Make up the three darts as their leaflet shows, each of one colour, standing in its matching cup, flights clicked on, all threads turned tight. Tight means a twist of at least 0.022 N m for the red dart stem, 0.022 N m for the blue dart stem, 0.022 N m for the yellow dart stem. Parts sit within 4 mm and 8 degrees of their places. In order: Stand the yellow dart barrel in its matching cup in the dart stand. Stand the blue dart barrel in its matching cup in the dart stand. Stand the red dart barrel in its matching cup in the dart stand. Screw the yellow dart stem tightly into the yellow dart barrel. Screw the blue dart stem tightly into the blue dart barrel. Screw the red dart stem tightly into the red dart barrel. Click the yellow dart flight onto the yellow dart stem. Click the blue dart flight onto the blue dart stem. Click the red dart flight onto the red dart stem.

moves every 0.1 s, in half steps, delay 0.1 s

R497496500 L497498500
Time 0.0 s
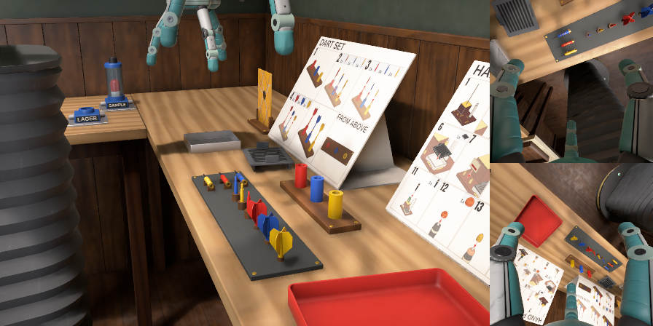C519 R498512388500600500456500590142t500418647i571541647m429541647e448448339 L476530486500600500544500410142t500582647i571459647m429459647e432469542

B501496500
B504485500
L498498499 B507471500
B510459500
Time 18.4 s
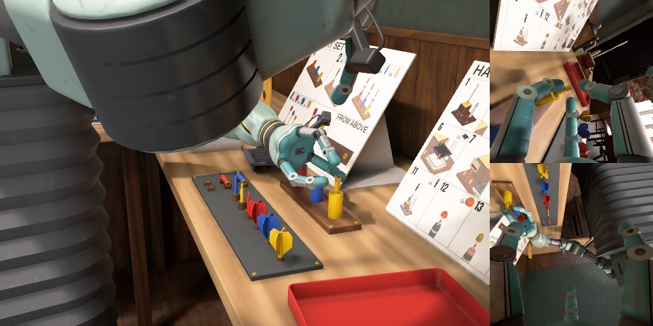C519 R509520396456568559414450494142t500418647i571541647m429541647e486506318 L533572453551518416509402484027t500521647i518489647m482489647e434550518

L436430567570506528500
L415454578579508533500
L400476589584508536500
L391494597585508538500
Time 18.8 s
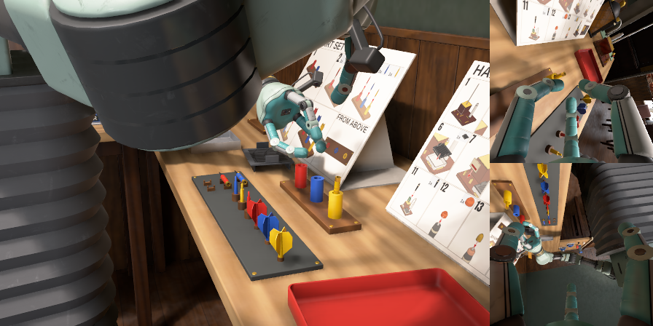C519 R509520396456568559414450494142t500418647i571541647m429541647e486506318 L525563461545549425519413454027t500521647i518489647m482489647e434533534

L390502599587510539500
L395510593586512540500
L404522585584514542500
L425540565579514543500
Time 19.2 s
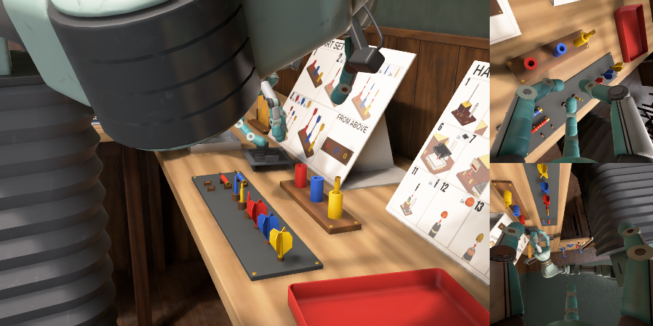C519 R509520396456568559414450494142t500418647i571541647m429541647e486506318 L507565479526588459530452417027t500521647i518489647m482489647e435504545

L447556544571512539500
L469560526558510533500
L483554512544508525500
L492536504527506517500
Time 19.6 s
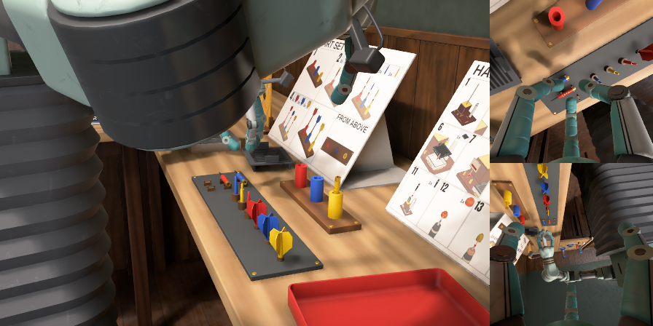C519 R509520396456568559414450494142t500418647i571541647m429541647e486506318 L498573486507599490531488406027t500521647i518489647m482489647e443496538

hold
hold
hold
hold
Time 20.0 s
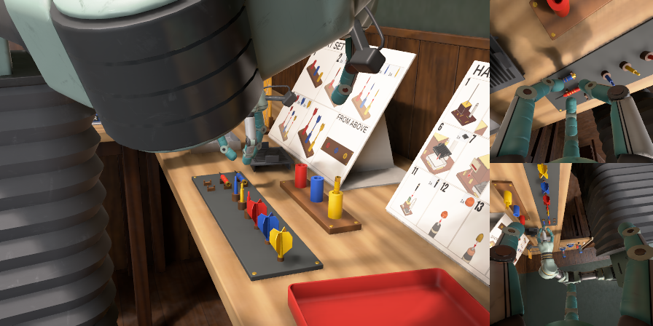C519 R509520396456568559414450494142t500418647i571541647m429541647e486506318 L497577487499600502529502404027t500521647i518489647m482489647e448495532

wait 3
L497498500
L497500500
hold
hold
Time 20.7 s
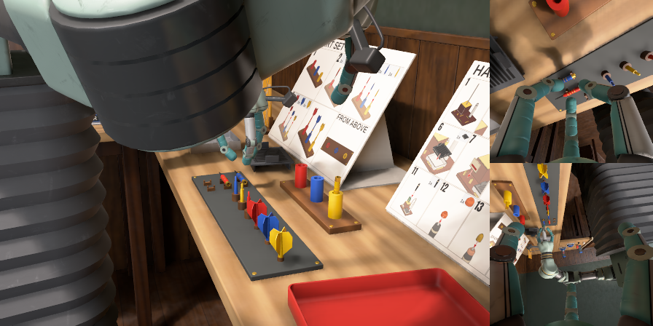C519 R509520396456568559414450494142t500418647i571541647m429541647e486506318 L497577487499600502528502404027t500521647i518489647m482489647e448495531

hold
hold
L497518503
L497540503
L496556505501498498500
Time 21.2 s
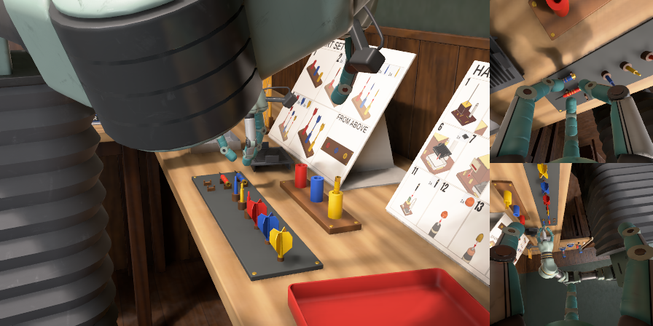C519 R509520396456568559414450494142t500418647i571541647m429541647e486506318 L497579487499600502529502404027t500521647i518489647m482489647e448497531

L496558502
L496550502
L497538500
L497522500
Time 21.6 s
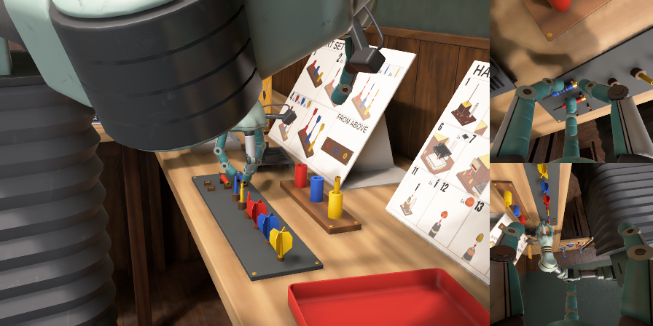C519 R509520396456568559414450494142t500418647i571541647m429541647e486506318 L497587488500600502529502404027t500521647i518489647m482489647e448502530

hold
hold
Lt500495500i496502500m504503500
Li496503500
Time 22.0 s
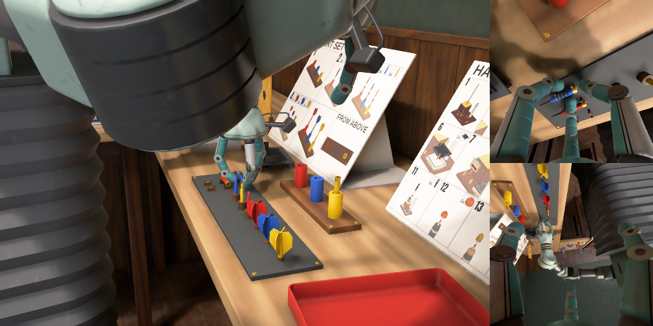C519 R509520396456568559414450494142t500418647i571541647m429541647e486506318 L497590487500600502529502404026t500521647i518489647m482489647e448504530

Lt500495500i496503500m504503500
Lt500495500i496503500m505503500
Lt500495500i495502500m505503500
Lt500495500i495502500m505503500
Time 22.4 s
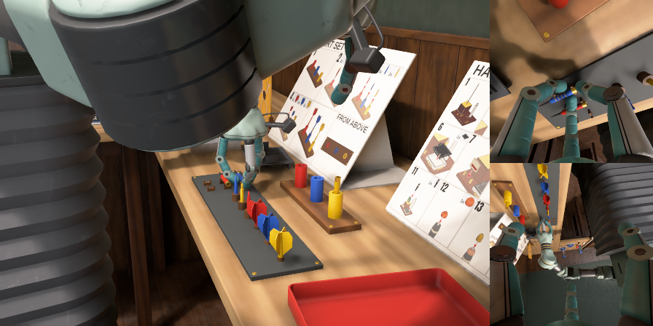C519 R509520396456568559414450494142t500418647i571541647m429541647e486506318 L497590487500600502529502404016t500515647i514492647m486492647e448504530

Lt500494500i495503500m505503500
Lt500498498i497502498m503502498
Lt500496497i494504496m507504496
Lm507503495
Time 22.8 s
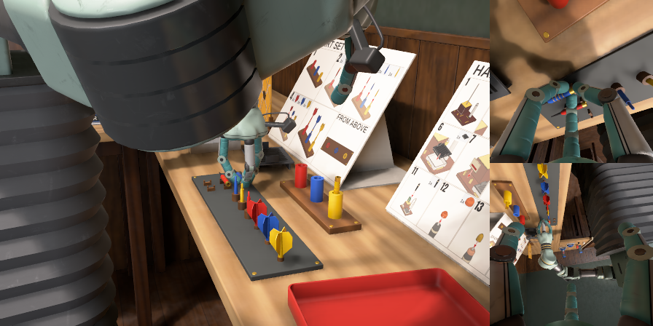C519 R509520396456568559414450494142t500418647i571541647m429541647e486506318 L497590487500600502529502404008t500511647i511494648m489494648e448504530

Li494502497
L497498500
Lm506502497
hold
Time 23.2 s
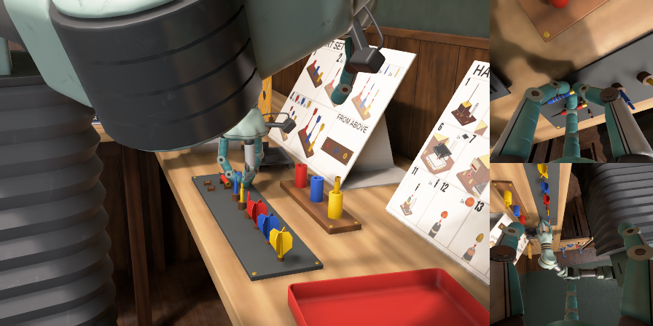C519 R509520396456568559414450494142t500418647i571541647m429541647e486506318 L497590487500600502529502404008t500511646i511494646m489495646e448504530

hold
L497474500498500499500
L499452502494500498500
L504430501479496488500
L509418502459492477500
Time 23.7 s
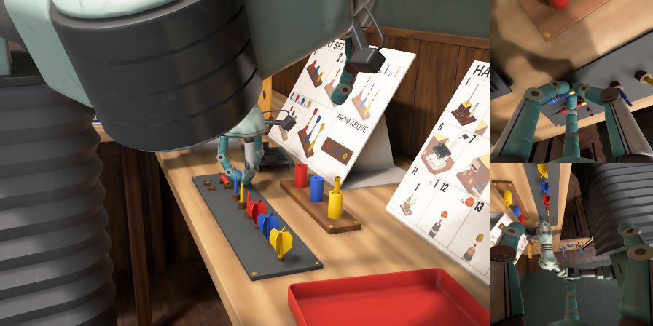C519 R509520396456568559414450494142t500418647i571541647m429541647e486506318 L497588487500600501529501404008t500511646i511494647m489494646e448502531

L514410501438488466500
L521404499423488459500
L533408493415486455500
L547418483413486456500
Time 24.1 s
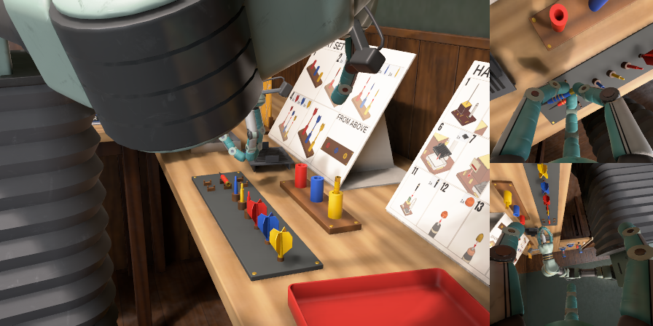C519 R509520396456568559414450494142t500418647i571541647m429541647e486506318 L500575486515596475532471410008t500511646i511494647m489494646e436503544

L562436473410486456500
L574454462409488457500
L585468455407490459500
L590478452407490459500
